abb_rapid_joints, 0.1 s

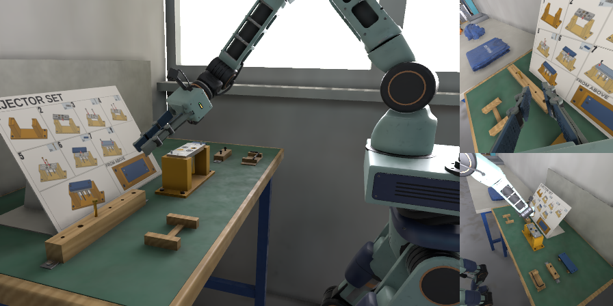R joints 13 34 15 112 82 40 45, 591 195 152, 38 73 -57, 89 -46 0, 26. Torso joints 384. Base. Camera 140 865 346, 33 -91 -26, -94 -34 2
MoveAbsJ [13.4,34.1,15.1,111.7,82.4,40.3,45.2], vmax, fine, tool0;
g_MoveTo 25.8;
Set_torso [383.7];
Set_base [0.0,0.0,0.0];

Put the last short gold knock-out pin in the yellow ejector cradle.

MoveAbsJ [8.7,36.5,16.9,108.0,81.8,38.0,47.2], vmax, fine, tool0;
Set_base [0.0,0.1,0.0];
